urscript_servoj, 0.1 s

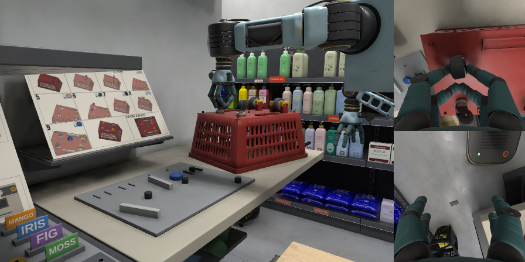R joints -12 15 7 126 18 -115 -87, 334 -302 46, 0 0 -100, 0 100 0, 112, tips 19 -66 131, 19 66 131, -19 66 131, -19 -66 131. L joints 86 39 -83 81 -94 94 -49, 550 209 214, 0 0 -100, -1 -100 0, 21, tips 19 18 131, 19 -19 131, -19 -6 127, -19 6 127. Torso joints 742. Base. Camera -363 887 303, 84 -51 -17, -52 -85 0
servoj([-0.2052, 0.2611, 0.1244, 2.1961, 0.3089, -1.9987, -1.5112]) # right
rq_move(0) # right
set_thumb([0.019, -0.066, 0.131]) # right
set_index([0.019, 0.066, 0.131]) # right
set_middle([-0.019, 0.066, 0.131]) # right
set_ring([-0.019, -0.066, 0.131]) # right
servoj([1.4976, 0.6850, -1.4443, 1.4087, -1.6427, 1.6383, -0.8600]) # left
rq_move(206) # left
set_thumb([0.019, 0.018, 0.131]) # left
set_index([0.019, -0.019, 0.131]) # left
set_middle([-0.019, -0.006, 0.127]) # left
set_ring([-0.019, 0.006, 0.127]) # left
set_torso([0.742])
set_base([0.000, 0.000, 0.0000])

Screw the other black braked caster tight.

servoj([1.4939, 0.6697, -1.4374, 1.4027, -1.6470, 1.6441, -0.5461]) # left
rq_move(191) # left
set_thumb([0.019, 0.022, 0.131]) # left
set_index([0.019, -0.024, 0.131]) # left
set_middle([-0.019, -0.011, 0.127]) # left
set_ring([-0.019, 0.011, 0.127]) # left
set_base([0.000, 0.000, 0.0002])
